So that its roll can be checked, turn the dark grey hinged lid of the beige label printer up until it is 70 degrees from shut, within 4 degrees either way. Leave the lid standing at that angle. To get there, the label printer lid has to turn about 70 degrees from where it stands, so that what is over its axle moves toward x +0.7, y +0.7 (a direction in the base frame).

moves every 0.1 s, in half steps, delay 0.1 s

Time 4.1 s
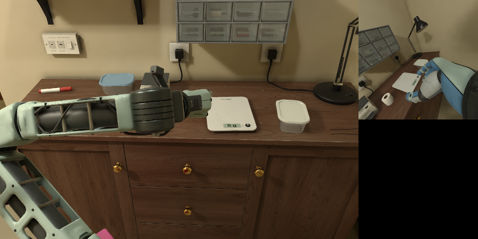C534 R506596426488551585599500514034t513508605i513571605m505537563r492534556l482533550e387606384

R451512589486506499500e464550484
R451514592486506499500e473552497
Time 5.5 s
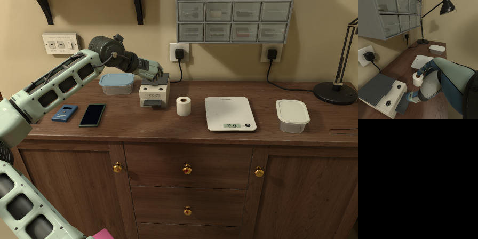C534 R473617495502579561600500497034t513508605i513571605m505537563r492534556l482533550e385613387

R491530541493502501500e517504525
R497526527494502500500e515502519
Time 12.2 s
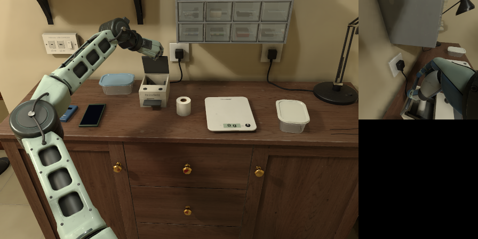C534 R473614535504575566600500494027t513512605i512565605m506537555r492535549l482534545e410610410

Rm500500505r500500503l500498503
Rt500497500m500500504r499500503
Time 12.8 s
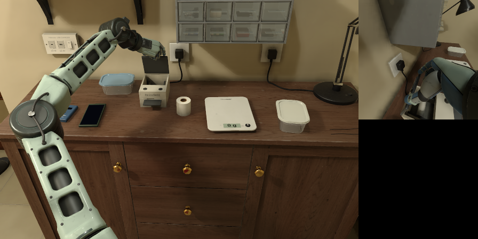C534 R473613535504575566600500494042t513502605i512576605m506537562r492535554l482532549e410610410

R498478477r500499501
R498470462l500501501
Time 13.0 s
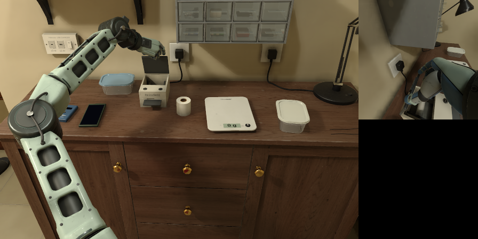C534 R473612533504575566600500495042t513502605i512576605m506537562r492534555l482532549e409609409

R497468446
R495468429
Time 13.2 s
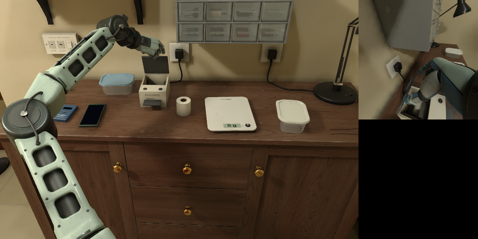C534 R473608527503575567600500495042t513502605i512576605m506537563r492534555l482533550e405606404

R493474415
R494478406
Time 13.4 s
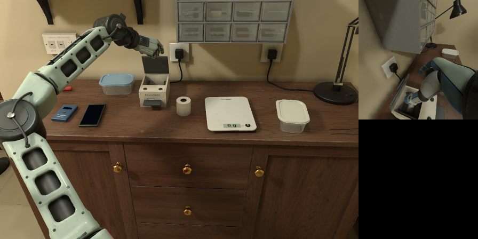C534 R472605518503574567600500495042t513502605i512576605m506537563r492534555l482533550e400603397

R494486409
R495492426
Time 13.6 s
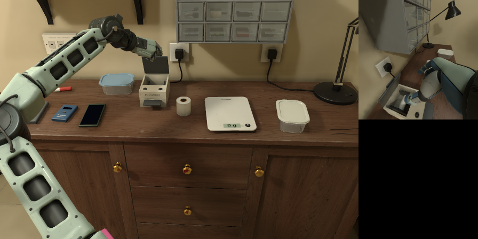C534 R472604506503574567600500495042t513502605i512576605m506537563r492534555l482533550e395600390

R497496446
R499498472
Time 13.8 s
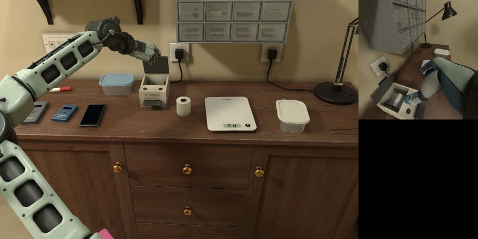C534 R472604501503574567600500495042t513502605i512576605m506537563r492534555l482533550e392598385

R499498490
hold
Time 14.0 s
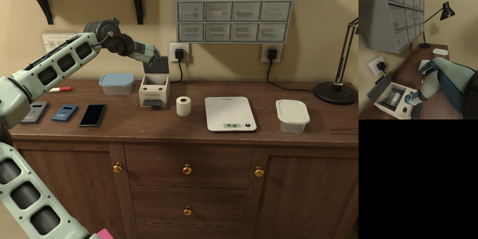C534 R471604501503574567600500495042t513502605i512576605m506537563r492534555l482533550e391598384

hold
hold
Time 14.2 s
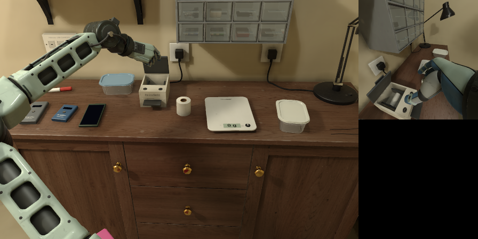C534 R471604501503575567600500494042t513502605i512576605m506537563r492534555l482533550e391598384

hold
hold
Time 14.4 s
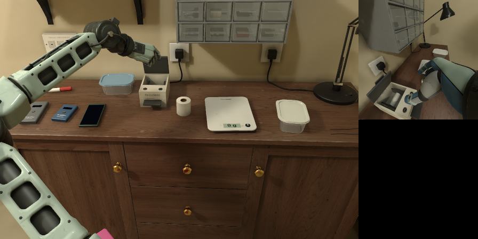C534 R471604501503575567600500494042t513502605i512576605m506537563r492534555l482533550e392598384

hold
hold
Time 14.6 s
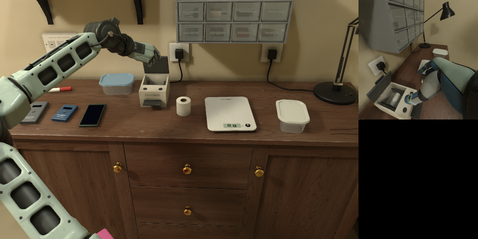C534 R471604501503575567600500494042t513502605i512576605m506537563r492534555l482533550e392598384

done
